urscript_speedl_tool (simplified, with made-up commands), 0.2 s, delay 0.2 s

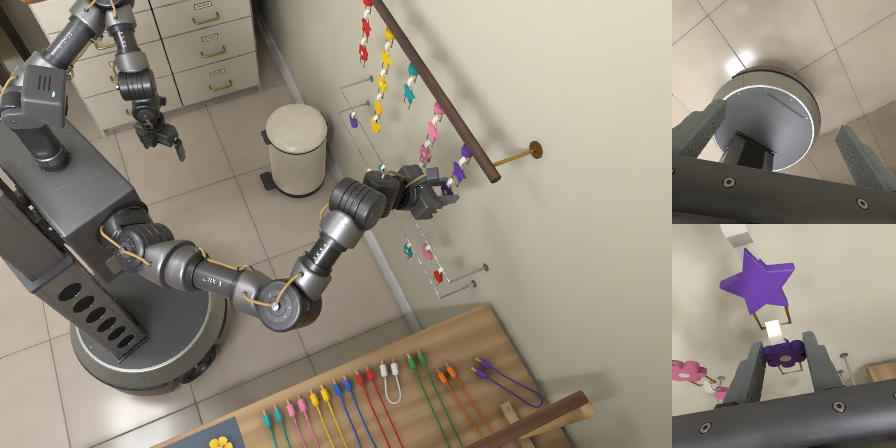R 284 980 611, 81 47 35, 40 0 -92, 37. L -469 1340 956, 0 100 0, 93 0 -36, 110. Base. Camera 2085, 4 88 47, 100 -4 0

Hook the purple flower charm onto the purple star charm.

right: speedl(in_tool([-0.029, -0.002, 0.020, 0.00, 0.00, 0.00]), a=5)
right: rq_move(170)
left: speedl(in_tool([0.000, 0.000, 0.000, 0.00, 0.00, 0.00]), a=5)
left: rq_move(0)
set_base([0.000, 0.000, 0.00])
